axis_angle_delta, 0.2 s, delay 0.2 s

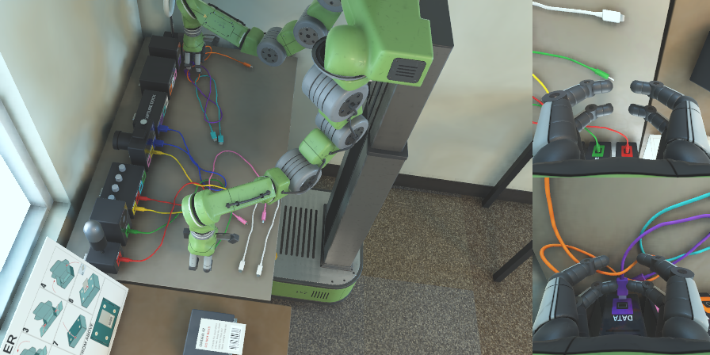R 518 -335 24, -4 0 -100, -1 100 0, 37, tips 18 -23 142, 18 30 146, -18 14 133, -18 -13 133. L 345 438 74, 0 0 -100, 0 100 0, 21, tips 19 18 131, 18 -19 131, -18 -19 131, -18 19 131. Base. Camera 207 1019 1337, 0 -57 -82, -99 -11 8

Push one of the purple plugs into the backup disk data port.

right position: 1.4 0.0 0.3; rotation: 0.13 0.99 -0.10 2.0; gripper: 3.7; thumb: 0.0 0.0 0.1; index: 0.0 0.0 0.0; middle: 0.0 -3.3 -2.4; ring: 0.0 3.2 -2.5
left position: 0.0 0.0 0.0; gripper: 2.1; thumb: 0.0 0.0 0.0; index: 0.0 0.0 0.0; middle: 0.0 0.0 0.0; ring: 0.0 0.0 0.0
base: 0.0 0.0 0.0
